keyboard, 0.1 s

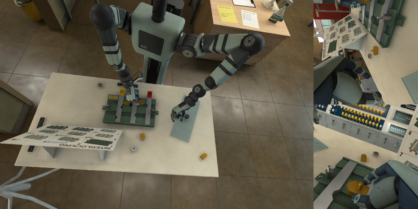R 3 846 392, 54 83 -10, -14 -3 -99, 11, tips 12 22 104, 13 53 105, 6 38 53, -9 36 47. L 221 797 270, 7 77 -63, 99 1 13, 20, tips 13 -17 104, 13 -61 105, 5 -37 62, -8 -34 55. Base. Camera 923, 12 91 41, 99 -13 0

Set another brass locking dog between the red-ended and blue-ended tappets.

R> d8 f8 q1 x11
